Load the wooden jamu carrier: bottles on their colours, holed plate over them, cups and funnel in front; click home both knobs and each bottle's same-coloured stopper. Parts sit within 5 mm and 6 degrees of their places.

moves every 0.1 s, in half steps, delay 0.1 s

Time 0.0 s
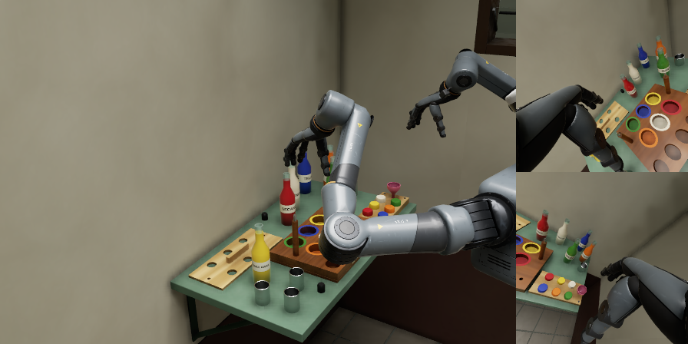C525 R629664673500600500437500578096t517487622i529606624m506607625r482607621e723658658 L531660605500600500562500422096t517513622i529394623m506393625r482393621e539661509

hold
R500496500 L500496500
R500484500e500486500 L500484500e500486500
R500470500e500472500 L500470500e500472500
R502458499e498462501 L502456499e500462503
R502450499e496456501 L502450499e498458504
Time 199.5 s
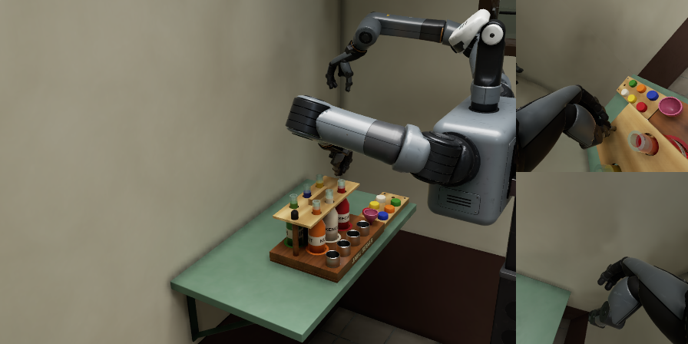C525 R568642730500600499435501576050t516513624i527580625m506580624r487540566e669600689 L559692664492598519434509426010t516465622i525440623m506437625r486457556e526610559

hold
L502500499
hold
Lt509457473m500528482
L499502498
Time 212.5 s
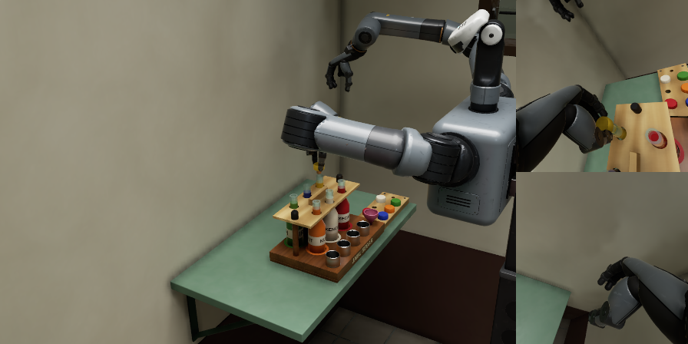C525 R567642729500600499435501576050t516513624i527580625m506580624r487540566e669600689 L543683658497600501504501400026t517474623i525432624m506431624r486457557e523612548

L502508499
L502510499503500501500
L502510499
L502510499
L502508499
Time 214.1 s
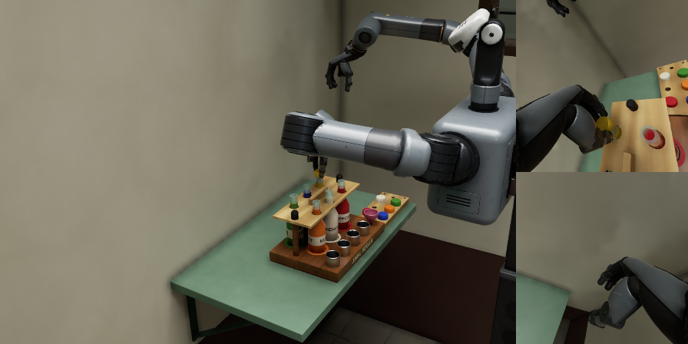C525 R567641729500600499435501576050t516513624i527580625m506580624r487540566e669599689 L543689659497600503504503400026t517474623i525432624m506431624r486457557e522615549

L499530498t506458479i498522492m500524489
L499534498t507453475i498524491m500526488
L499536498
hold
L497536499
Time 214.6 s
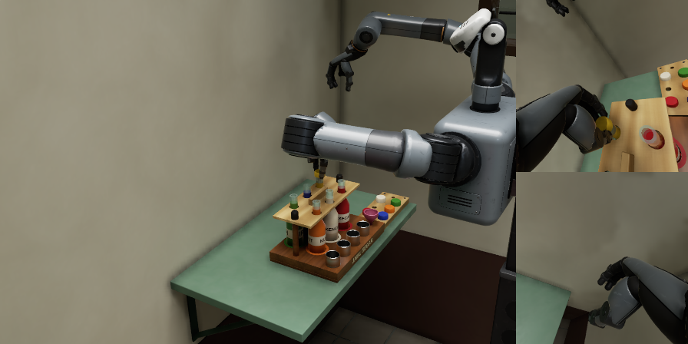C525 R568641729500600500435500576050t516513624i527580625m506580624r487540566e669599689 L544689659496600504504504400025t517474623i525433623m506431624r486457557e522617549

L497534499
L497528497
L497520497
L497512497
L499506498
L499506498
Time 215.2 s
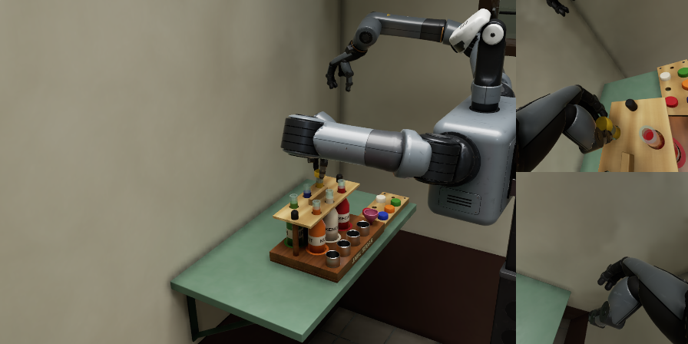C525 R568641729500600499435501576050t516513624i527580625m506580624r487540566e669600689 L543689659496600503504503400025t517474623i525434623m506431624r486457557e522617549

hold
hold
L499504498t506458479i498519493m500522490r500500499
L499502498t505464484i499516495m500519492r500499499
L499500498t504471489i499512496m500516494r500499498
L499498498t502478493i499509498m500512496r500499498
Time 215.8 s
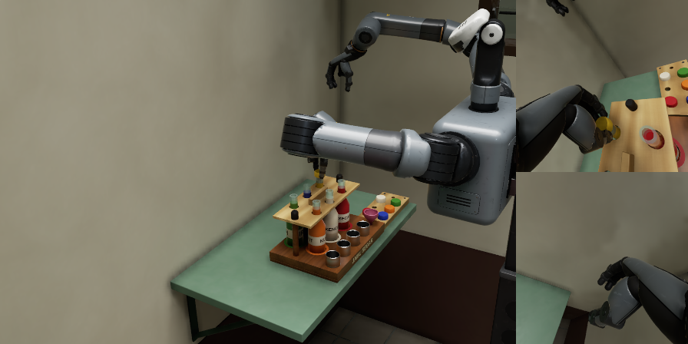C525 R567641729500600499435501576050t516513624i527580625m506580624r487540566e669599689 L543689659497600503504503400025t517474623i525433624m506431624r486457556e522616549

L499496498t501485496i500505499m500509498r500499498
L499492498t500493499i500501500m500505499r500499498
L500490500t500498500i500499501m500502500r500499500
L500490500i500499500r500500502
Lt500498499r500501503
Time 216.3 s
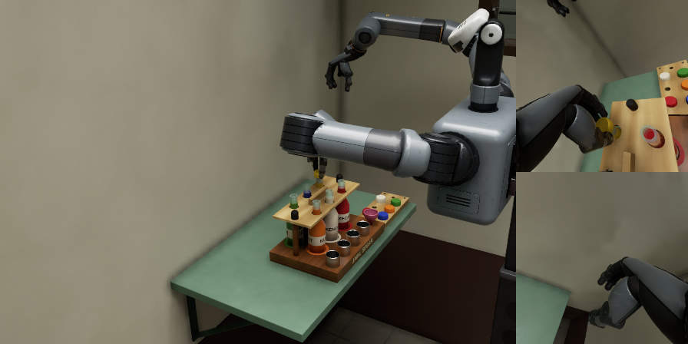C525 R567642729500600499435501576050t516513624i527580625m506580624r487540566e669599689 L543688658497600502504502400029t517476624i525432625m506430625r486456555e522616548

L502496499t500495499i500502500m500505499r500502503
Lr500502503
Lr500501503
Lt500497500r500500503
hold
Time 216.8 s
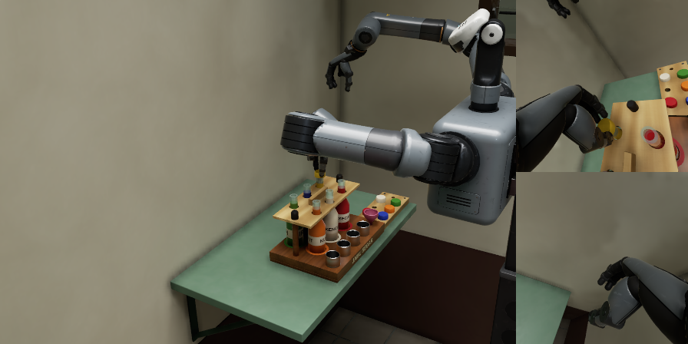C525 R567641729500600499435501576050t516513624i527580625m506580624r487540566e669599689 L543687658497600502504502400026t517476623i525433625m506432625r487459559e522615548

L500500500t500498500m500502500r500500501
L500492500t500499500m500501500r500500499
L502480499t500500499i500499500m500499500
L518468501t500502500i500498500m500498500e506474499
L540462502t500506500i501493500m500493500r500501502
L570478505500498500500t500510500i501489500m500489500r500501504
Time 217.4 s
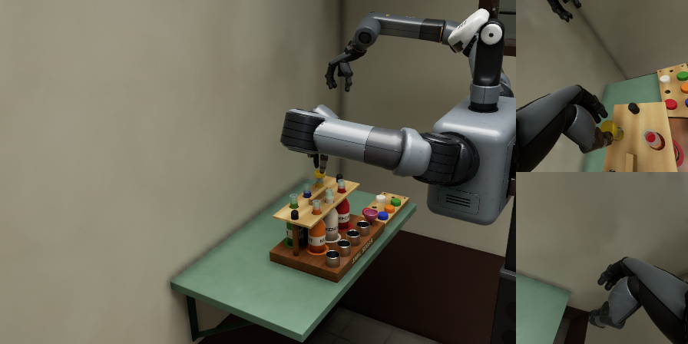C525 R567642729500600499435501576050t516513624i527580625m506580624r487540566e669600689 L546683659497600502504502400028t517476623i525432625m506432625r487458560e523611549

L592502506499496498500t500507500i501491500r500501505
L598528506499494498500r500501504
L595546507499492498500r500500503
L587562506499492498500t500501500r500500502
L583570506499492498500e516548563
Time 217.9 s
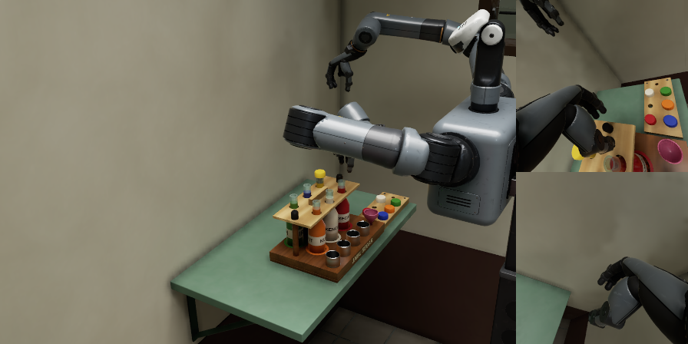C525 R567641729500600499435501576050t516513624i527580625m506580624r487540566e669600689 L567686660498600501509502400046t517484623i526422625m506421625r487460565e524616558

L576578505499492498500
L570582505499492498500
L563588506499494498500
L556588504499494498500e530572546
L545584505e528562534
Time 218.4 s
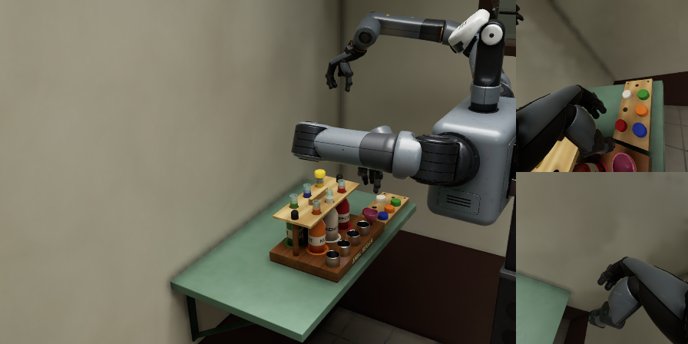C525 R567641729500600499435501576050t516513624i527580625m506580624r487540566e669600689 L587707661499600500516500401047t517485623i526422625m506421625r487460566e530632574

L537572504e526554526
L524554501e516540513
L513538501e512528508
L504520500e505514502
L502508499e503506501
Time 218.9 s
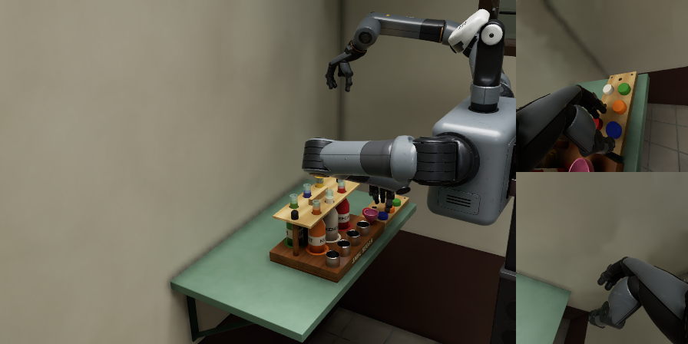C525 R567642729500600499435501576050t516513624i527580625m506580624r487540566e669600689 L596724662499600500517500401047t517485623i526422625m506421625r487460566e536645580

L500502500e500502500
L500502500e500502500
Le499500498
hold
hold
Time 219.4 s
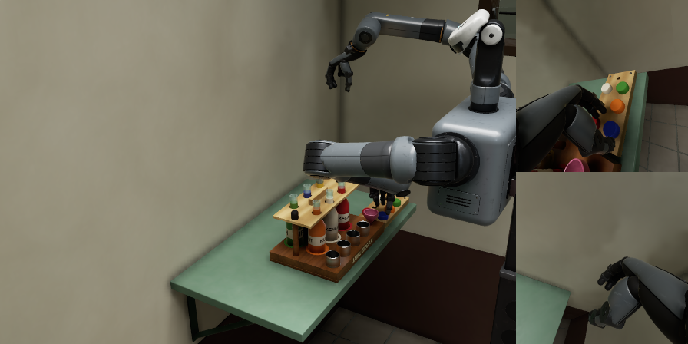C525 R567641729500600499435501576050t516513624i527580625m506580624r487540566e669600689 L596726662500600500517500401047t517485623i526422625m506421625r487460566e536646580

hold
L500506500t500499500m500501500
L498514501i500501500
L498526501
L499532498
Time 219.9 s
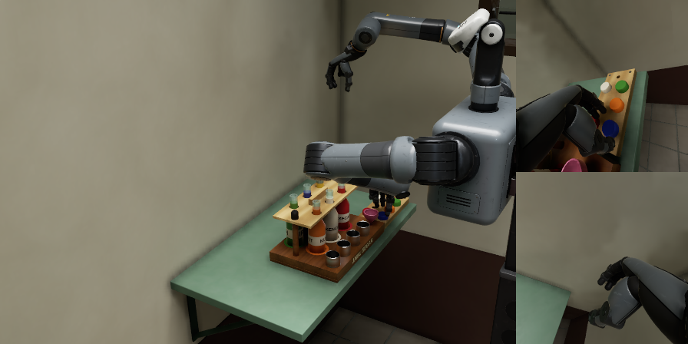C525 R567642729500600499435501576050t516513624i527580625m506580624r487540566e669599689 L596728663500600500517500401046t517484623i526422625m506422625r487460566e537648580

L499526498
L500516500
L500508500
hold
L500500500
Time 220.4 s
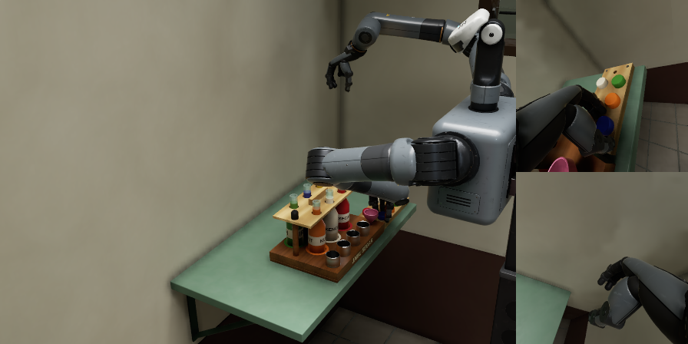C525 R567641729500600499435501576050t516513624i527580625m506580624r487540566e669599689 L596733662500600500517500401045t517484623i526422625m506422625r487460566e538650580

hold
Lt500498500i500503500m500503500
Lt500492500i499508500m500509500
Lt500489500i499512500m500512500
Lt500489500i499512500m500513500
Li499505500m500506500
Lt502482495i499509497m500508496r500500499
